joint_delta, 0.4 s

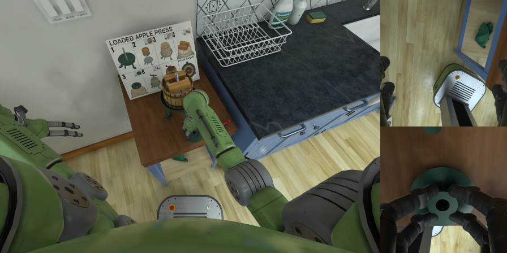R joints -25 -19 75 36 36 -111 129, 456 -20 821, 1 0 -100, 39 -92 0, 10, tips 20 -13 144, 18 13 144, -18 14 145, -18 -14 145. L joints 53 -30 93 55 126 151 -172, 340 485 991, 15 -4 -99, 48 -87 10, 126, tips 18 74 147, 18 -74 147, -18 -74 147, -18 74 147. Torso joints 734. Base. Head 0 62. Camera 97 2 1561, 47 0 -88, 0 -100 0

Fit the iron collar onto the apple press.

R496438589547525447531490t498518492i500474486m500472485r500527487 L501498502500500501499500 B500500500
